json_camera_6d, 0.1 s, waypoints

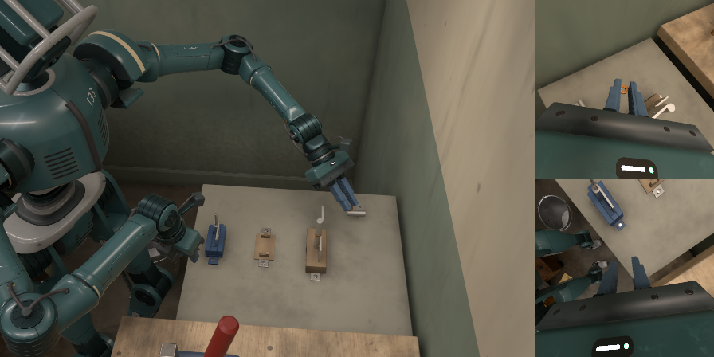R -179 169 1277, 16 50 85, 88 32 -36, 25. L 198 61 1382, 51 86 8, -74 48 -47, 14. Base. Camera 1170, 2 -70 -72
{"right": {"position": [-0.179, 0.169, 1.277], "rotation": [0.453, -0.805, 0.383, 0.876, 0.324, -0.356], "gripper": 0.025}, "left": {"position": [0.198, 0.061, 1.382], "rotation": [0.445, -0.184, -0.877, -0.736, 0.482, -0.475], "gripper": 0.014}, "base": [0.000, 0.000, 0.000]}

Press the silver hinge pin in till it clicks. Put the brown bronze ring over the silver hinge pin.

{"right": {"position": [-0.183, 0.180, 1.265], "rotation": [0.460, -0.802, 0.380, 0.872, 0.329, -0.362], "gripper": 0.025}, "left": {"position": [0.126, 0.035, 1.354], "rotation": [0.335, -0.122, -0.934, -0.869, 0.344, -0.356], "gripper": 0.010}, "base": [0.000, 0.000, 0.000]}
